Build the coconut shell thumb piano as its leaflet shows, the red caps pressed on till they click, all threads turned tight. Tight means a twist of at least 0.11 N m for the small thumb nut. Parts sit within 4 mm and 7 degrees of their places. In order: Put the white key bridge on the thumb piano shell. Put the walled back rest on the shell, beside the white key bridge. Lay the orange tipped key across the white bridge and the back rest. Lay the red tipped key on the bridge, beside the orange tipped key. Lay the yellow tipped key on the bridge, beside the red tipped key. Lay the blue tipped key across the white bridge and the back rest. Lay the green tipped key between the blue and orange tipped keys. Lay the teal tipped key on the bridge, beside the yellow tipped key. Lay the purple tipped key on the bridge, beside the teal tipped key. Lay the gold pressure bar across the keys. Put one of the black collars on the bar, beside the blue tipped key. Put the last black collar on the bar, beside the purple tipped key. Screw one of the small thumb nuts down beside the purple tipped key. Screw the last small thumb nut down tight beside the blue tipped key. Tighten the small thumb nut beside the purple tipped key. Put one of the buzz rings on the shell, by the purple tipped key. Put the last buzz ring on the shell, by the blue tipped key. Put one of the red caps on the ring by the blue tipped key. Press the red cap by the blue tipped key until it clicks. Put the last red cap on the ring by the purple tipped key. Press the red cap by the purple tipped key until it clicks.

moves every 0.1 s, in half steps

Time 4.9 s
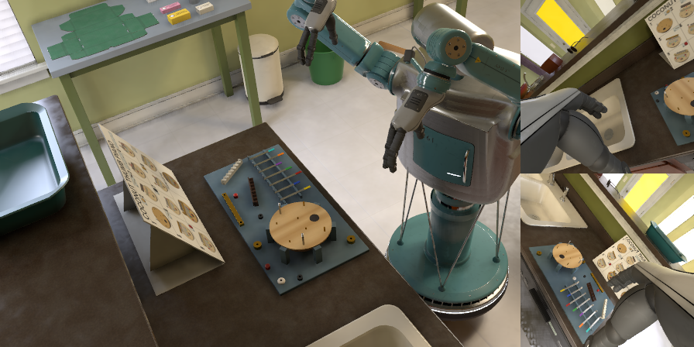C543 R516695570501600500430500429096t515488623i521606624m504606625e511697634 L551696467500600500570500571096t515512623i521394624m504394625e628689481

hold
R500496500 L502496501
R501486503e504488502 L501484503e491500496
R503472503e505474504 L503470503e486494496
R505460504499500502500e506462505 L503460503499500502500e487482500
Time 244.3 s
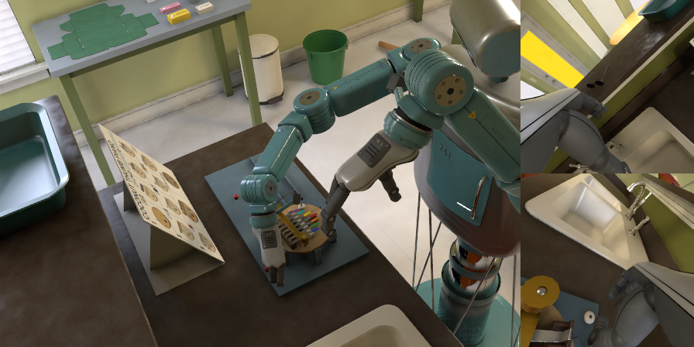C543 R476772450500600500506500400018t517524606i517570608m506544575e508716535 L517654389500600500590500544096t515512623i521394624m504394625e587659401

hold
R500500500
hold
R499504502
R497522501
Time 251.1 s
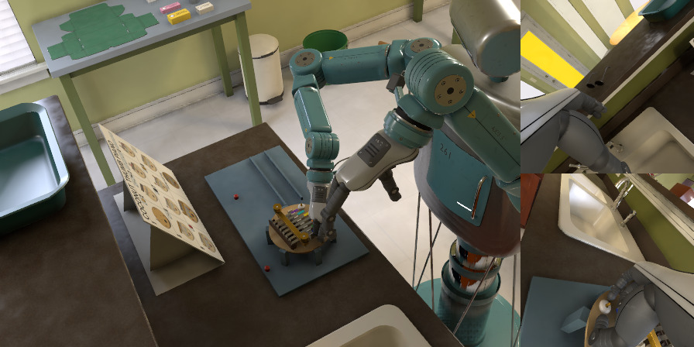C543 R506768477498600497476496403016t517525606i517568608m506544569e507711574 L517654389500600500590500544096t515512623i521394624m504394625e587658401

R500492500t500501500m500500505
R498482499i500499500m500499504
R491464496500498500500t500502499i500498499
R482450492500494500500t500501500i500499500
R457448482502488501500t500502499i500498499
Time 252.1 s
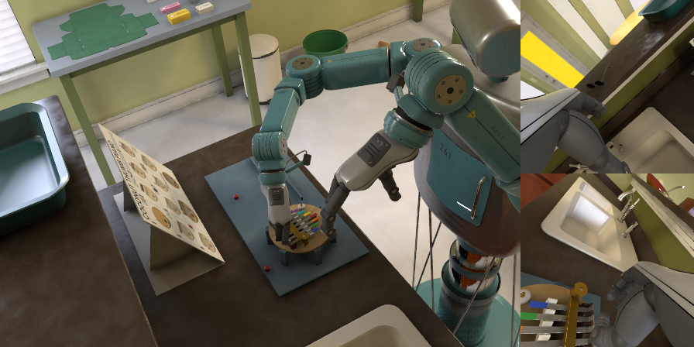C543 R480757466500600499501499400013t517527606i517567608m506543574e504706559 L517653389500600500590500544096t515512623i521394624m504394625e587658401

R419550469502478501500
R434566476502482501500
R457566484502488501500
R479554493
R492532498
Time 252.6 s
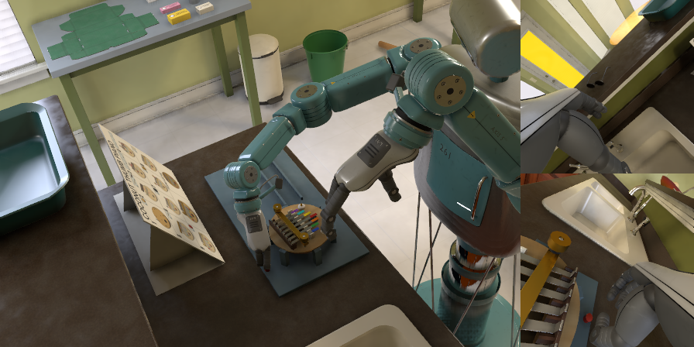C543 R468771461501600500513500401013t517527606i517567608m506543574e506715540 L517654389500600500590500544096t515512623i521394624m504394625e587659401

hold
R497502501499500502500
hold
hold
R499518502
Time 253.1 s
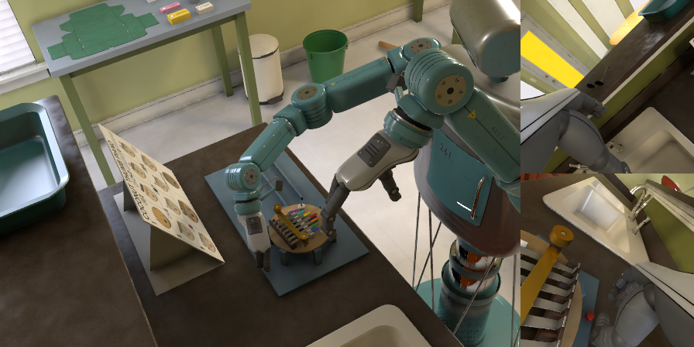C543 R468772462500600500513500401013t517527606i517567608m506543574e506716540 L517654389500600500590500544096t515512623i521394624m504394625e587658401

R498536504e503510495
R499546502
R497542501
R500534500
R500522500
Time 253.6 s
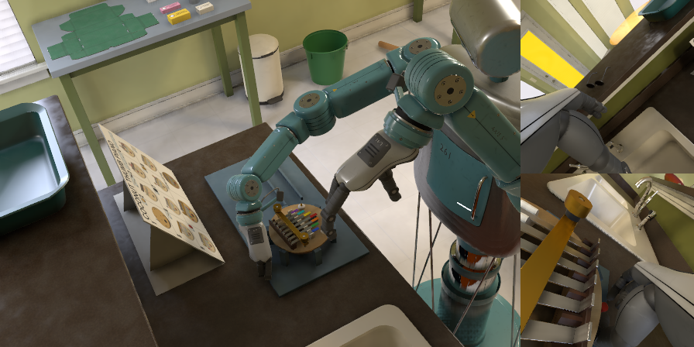C543 R467782462500600500513500401013t517527606i517567608m506543574e508720537 L517654389500600500590500544096t515512623i521394624m504394625e587659401

R500512500
hold
hold
Rt501502501i500497500
Rt501504501i501495500
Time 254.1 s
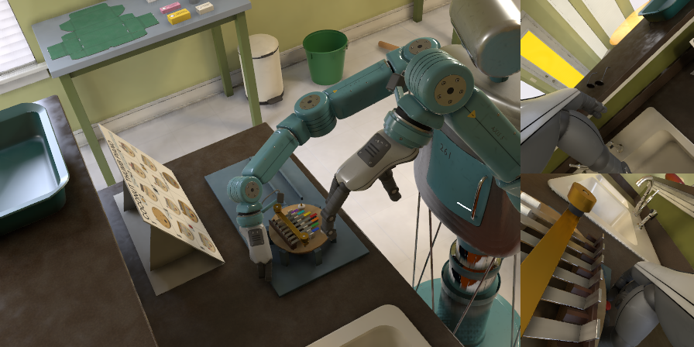C543 R467783462500600500513500401011t517528606i517565608m506543574e508721537 L517654389500600500590500544096t515512623i521394624m504394625e587658401

Ri501495500
R500500500t500503500i500495500
Rt500502500i500495500
Rt500502500i500495500
Rt500503500i501494500
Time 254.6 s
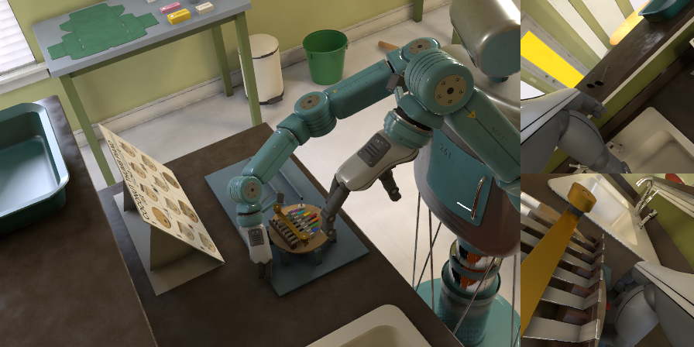C543 R467783462500600500513500401003t518532607i518558608m506543574e508721537 L517654389500600500590500544096t515512623i521394624m504394625e587658401

Rt500501499i500499499
Ri500498498
Rt501503497i501496497m500500497
Rt501505497i501495497
R500490500m500500497
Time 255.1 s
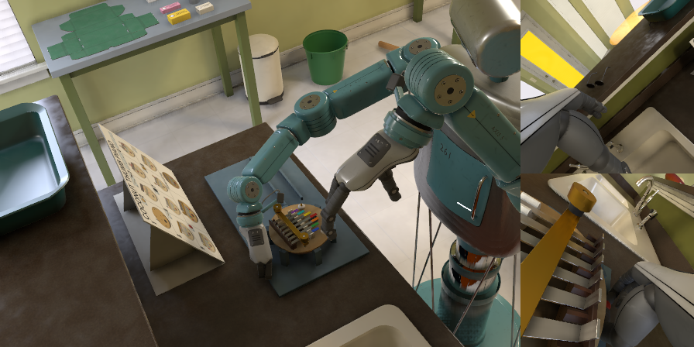C543 R467783462500600500513500401001t518534605i519557607m506543571e508721537 L517654389500600500590500544096t515512623i521394624m504394625e587659401

R500476500t500504499i501494498m500500497
R500452500m500500497
R500434500m500500497
R502420501500502500500t500504498i501494497m500500497
R505418503500504500500
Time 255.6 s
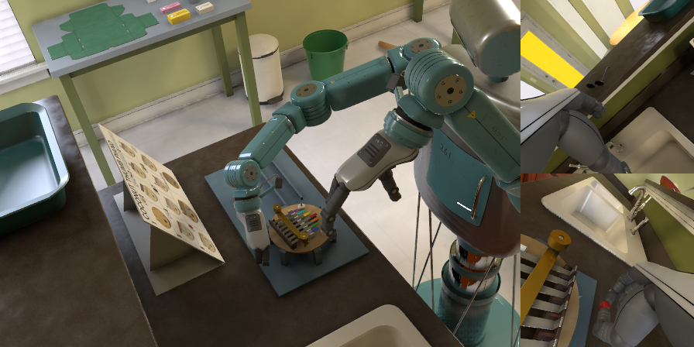C543 R468767462500600500512500401001t518534606i519557608m507543567e506715541 L517654389500600500590500544096t515512623i521394624m504394625e587658401

R522430510500512500500m500500497e486456549
R543448518500522500500
R561466526500530500500
R569478528500534500500m500501498
R573484527499534497500
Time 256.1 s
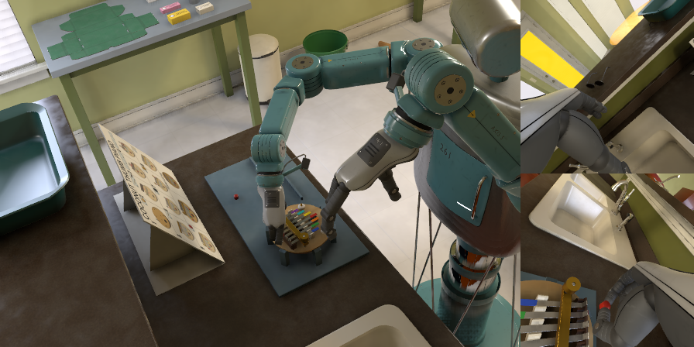C543 R481757468498600500488500401001t518534606i518557608m507544563e504705558 L517654389500600500590500544096t515512623i521394624m504394625e587658401

R574490526499536497500
R574494526499536497500
R573498527499536497500
R571502527501536498500e504490524
R566504524501534498500
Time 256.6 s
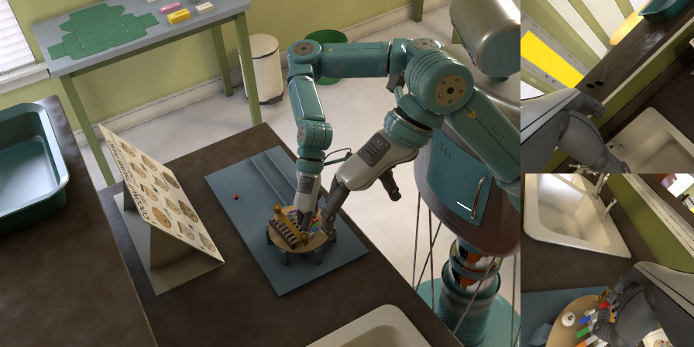C543 R500756475499600500457500410001t518534606i518557608m507544563e505701569 L517653389500600500590500544096t515512623i521394624m504394625e587658401

R549508518498526499500
R533518513499518497500
R516528508501508498500
R506534501
R501524498
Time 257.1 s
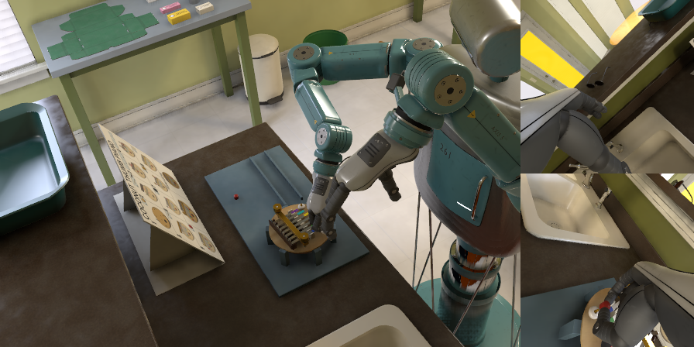C543 R506762477500600500448500415001t518534606i518557608m507544563e506704570 L517654389500600500590500544096t515512623i521394624m504394625e587658401

hold
hold
hold
R499504502495500502500
R499508502489500504500
R501510503
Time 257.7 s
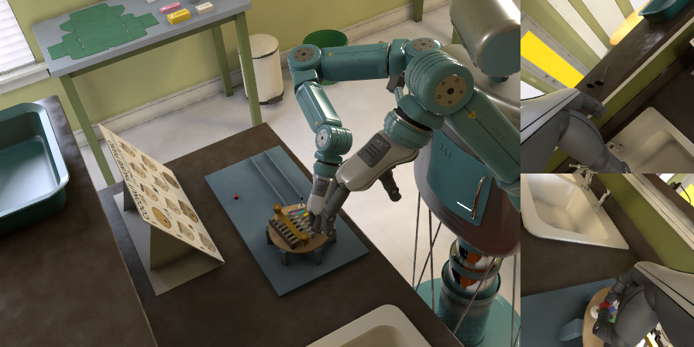C543 R506763477498600496448496415001t518534606i518557608m507544563e506706571 L517654389500600500590500544096t515512623i521394624m504394625e587658400

R502508501497500503500
R498506499
R496506498
R496504498
R498504499
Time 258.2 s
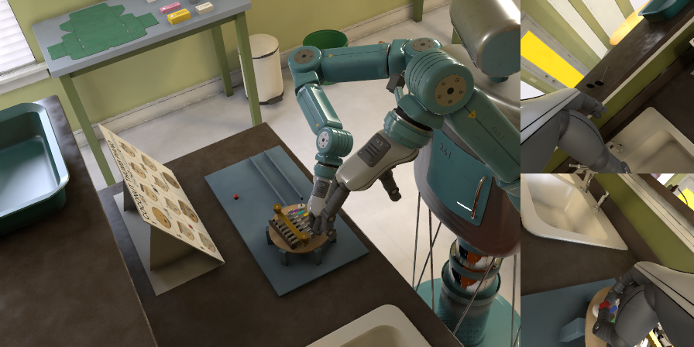C543 R505765477497600495448494415001t518534606i518557608m507544563e506708572 L517654389500600500590500544096t515512623i521394624m504394625e587658400

R498504499
R500504500
R500506500
R500506500
hold
